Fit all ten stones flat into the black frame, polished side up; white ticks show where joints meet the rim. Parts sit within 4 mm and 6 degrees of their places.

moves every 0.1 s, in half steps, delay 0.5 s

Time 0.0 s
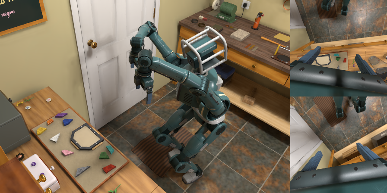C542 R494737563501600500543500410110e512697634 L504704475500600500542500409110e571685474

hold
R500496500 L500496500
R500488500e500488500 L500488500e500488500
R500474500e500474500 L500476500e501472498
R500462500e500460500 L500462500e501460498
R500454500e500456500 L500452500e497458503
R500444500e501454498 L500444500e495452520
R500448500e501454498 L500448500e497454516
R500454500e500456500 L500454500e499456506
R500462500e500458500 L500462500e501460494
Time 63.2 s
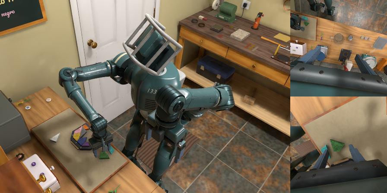C542 R454775437500600499418500442064e410695493 L519662366500600500571500430110e570643408

R500506500
hold
R500502500500500500495
hold
R500500500500500500495
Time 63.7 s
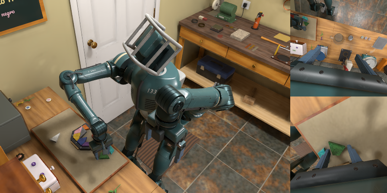C542 R454781438500600499418500442054e410698493 L518662366500600500571500430110e570643408

hold
R500500500500500500495
hold
hold
hold
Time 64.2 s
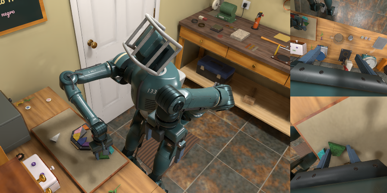C542 R454782438500600499418500442046e410699492 L519662366500600500571500430110e570643408

R499478502
R493460508
R476452525
R459462547
R439478567500498500500e464476585
R428496580
R431504577
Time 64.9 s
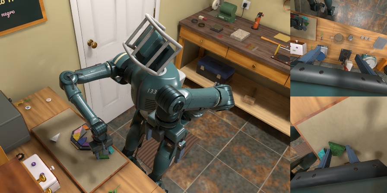C542 R454781438500600499418500442046e410698493 L518662366500600500571500430110e570643408

R442506564
R461502543
R475500527
R489500513
hold
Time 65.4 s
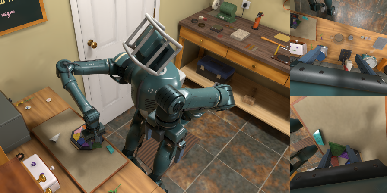C542 R442773450500600499419499441046e402692510 L518662366500600500571500430110e571643408

hold
hold
hold
hold
hold
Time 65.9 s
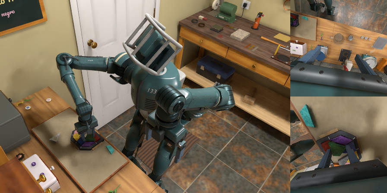C542 R432774461500600499419500441046e399693524 L519662366500600500571500430110e571643408

R500504500500498500500
R500510500
R498514499
R500516500
R500514500
R500510500
hold
R501502498
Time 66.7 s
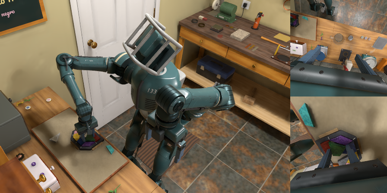C542 R432776461500600499420500441046e399694524 L519662366500600500571500430110e571643408

hold
hold
hold
R500500500500500500510
R500500500500500500505
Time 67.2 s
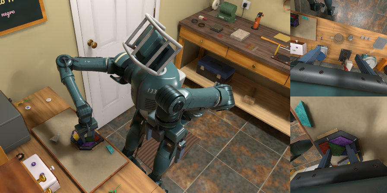C542 R432778461500600499420500441046e399695523 L518662366500600500571500430110e571643408

hold
hold
R500494500
R499484502
R515482495500500500496e504484489
R545486483
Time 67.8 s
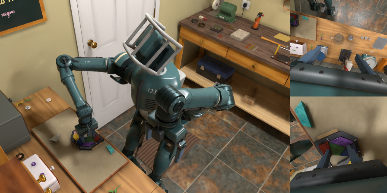C542 R432778461500600499420500441051e399695523 L519662366500600500571500430110e571643408

R578494467500500500496
R604496455
R608500455
R598500460
R573500470
R547500481e526498452
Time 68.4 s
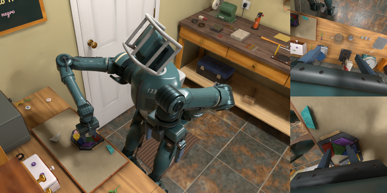C542 R436775460500600499420500441047e400693520 L518662366500600500571500430110e570643408

R525500490
R510500495
hold
hold
hold
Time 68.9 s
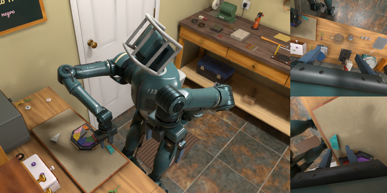C542 R461775449500600499419499441043e409694495 L519662366500600500571500430110e570643408

hold
R498520499500500500495
R498538499
R499540502
R500528500500500500495
R500516500
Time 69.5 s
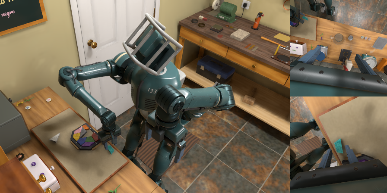C542 R463775448500600499419499441043e409693494 L519662366500600500571500430110e571642408

R500508500
hold
hold
R498500499500500500495
hold
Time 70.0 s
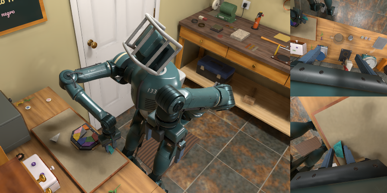C542 R463782448500600499419500441033e410698493 L519662366500600500571500430110e571642408

R500500500500500500495
hold
R500500500500500500495
R500500500
hold
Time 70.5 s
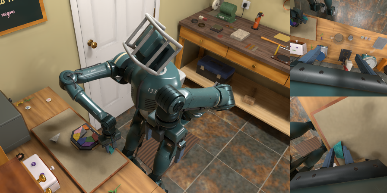C542 R463783448500600499419500441028e410698493 L519662366500600500571500430110e571642408

hold
R497480501
R493460508500498500500
R477454521500496500500
R458462538500494500500
R435478555500492500500
R422492567502488501500e464486602
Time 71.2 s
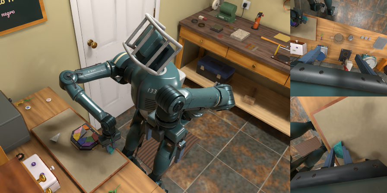C542 R463783448500600499419500441023e410698493 L519662366500600500571500430110e571642408

R415500573502486501500e468492614
R415504573502488501500e475498619
R425504564500490500500e486502608
R440506552500492500500
R459502536502494501500
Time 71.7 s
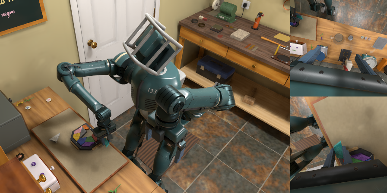C542 R455774455500600499422499438023e404693505 L519662366500600500571500430110e571642408

R475500521502496501500
R488500508
hold
hold
R500500500
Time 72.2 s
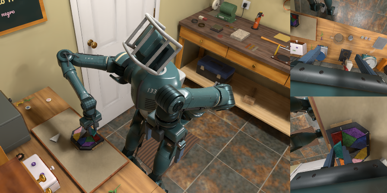C542 R435774472501600499429500430023e399693533 L518662366500600500571500430110e571642408

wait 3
R502504501500502500500
R502508501499504502500
R502514501
R500516500500502500500
R500514500
R500512500
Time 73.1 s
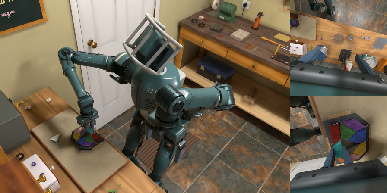C542 R432774475501600500430500429023e399693538 L519662366500600500571500430110e571642408

R500510500
R500508500
R500506500
hold
hold
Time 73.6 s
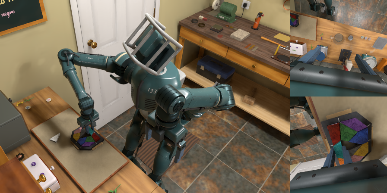C542 R432778475500600499428500430023e398695537 L518662366500600500571500430110e571642408

R500500500500500500510
R500500500500500500505
hold
hold
R500498500
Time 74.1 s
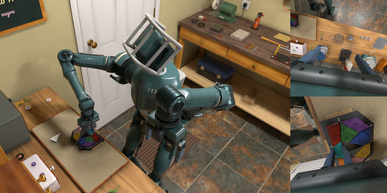C542 R432779475500600499428500430023e398696536 L519662366500600500571500430110e571642408

R500484500
R496470499500504500507
R475472493500522500500
R449484488500546500513
R422494482500572500500e501496513
R406498478500588500508e501498509
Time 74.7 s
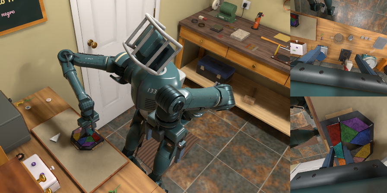C542 R432779475500600499428500430028e398696536 L519662366500600500571500430110e571642408

R396500474498594499500e500500504
R396500474498594499507e500502496
R395500474500596500500
R400500476500594500500
R412500478500582500500
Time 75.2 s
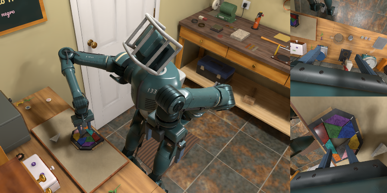C542 R420774472500600500407500462047e399694540 L518662366500600500571500430110e571642408

R428498482499566502500
R451500488499546502500
R469500493499530502500
R484500496500514500500
hold
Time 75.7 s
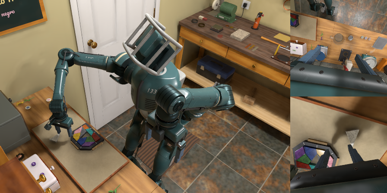C542 R396775466500600500407500537058e398695537 L518662366500600500571500430110e571643408

hold
hold
hold
R500522500500500500495
R499542497
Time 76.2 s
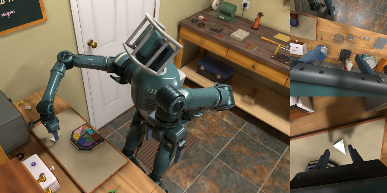C542 R384774463500600500428500570058e398696533 L519662366500600500571500430110e571643408

R499542497500500500495
R498524499500500500495
R500510500
R502506501
hold
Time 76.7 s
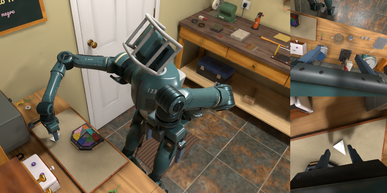C542 R384777463500600500428500570053e398696533 L519662366500600500571500430110e571643408

hold
R500500500500500500495
hold
R500498500500500500495
hold
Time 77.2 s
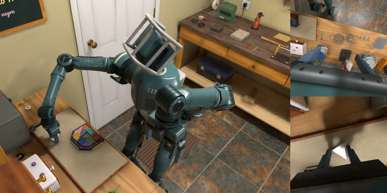C542 R384782463500600500428500570048e398699531 L519662366500600500571500430110e571643408

R500500500500500500495
hold
hold
hold
R502478501e501484503
